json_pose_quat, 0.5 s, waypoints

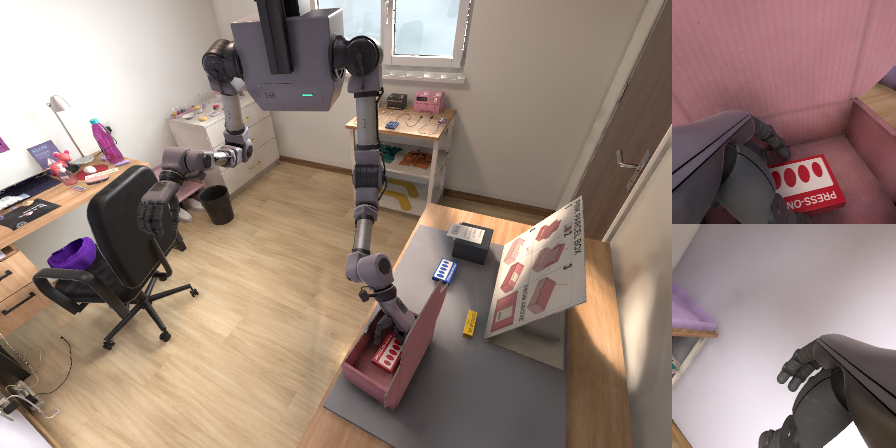R 459 -291 310, 47 4 -88, 88 8 47, 54, tips 15 12 125, 24 81 125, 5 81 125, -14 81 122, -35 82 110. L 555 375 47, 44 -17 -88, -27 -96 6, 43, tips 15 -6 124, 24 -83 126, 5 -45 63, -12 -43 56, -28 -40 51. Base. Camera 1017 403 865, -74 -24 -63, -24 97 -8
{"right": {"position": [0.459, -0.291, 0.310], "rotation": [0.164, 0.655, 0.716, 0.177], "gripper": 0.054, "thumb": [0.015, 0.012, 0.125], "index": [0.024, 0.081, 0.125], "middle": [0.005, 0.081, 0.125], "ring": [-0.014, 0.081, 0.122], "little": [-0.035, 0.082, 0.110]}, "left": {"position": [0.555, 0.375, 0.047], "rotation": [0.060, 0.963, -0.123, 0.234], "gripper": 0.043, "thumb": [0.015, -0.006, 0.124], "index": [0.024, -0.083, 0.126], "middle": [0.005, -0.045, 0.063], "ring": [-0.012, -0.043, 0.056], "little": [-0.028, -0.040, 0.051]}, "base": [0.000, 0.000, 0.000]}

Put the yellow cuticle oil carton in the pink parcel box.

{"right": {"position": [0.458, -0.291, 0.310], "gripper": 0.055, "thumb": [0.015, 0.011, 0.125], "little": [-0.035, 0.081, 0.110]}, "left": {"position": [0.526, 0.378, 0.109], "rotation": [0.059, 0.963, -0.119, 0.235], "gripper": 0.045, "index": [0.024, -0.088, 0.126], "middle": [0.005, -0.044, 0.074], "ring": [-0.012, -0.040, 0.065], "little": [-0.027, -0.038, 0.059]}}
